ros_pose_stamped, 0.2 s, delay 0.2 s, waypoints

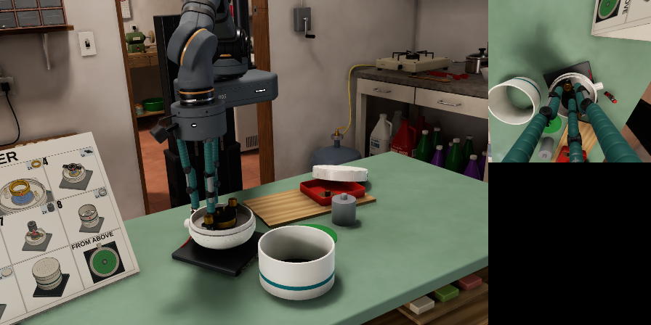R 607 -282 130, 1 0 -100, -55 -83 0, 30. Camera 1381 -588 499, -84 43 -33, 47 88 -6
pose: {position: {x: 0.6066, y: -0.2821, z: 0.1302}, orientation: {x: 0.958, y: -0.287, z: 0.003, w: 0.001}}
gripper: {position: 0.0301}

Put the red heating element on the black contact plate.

pose: {position: {x: 0.5610, y: -0.2739, z: 0.1409}, orientation: {x: 0.997, y: 0.084, z: 0.000, w: 0.002}}
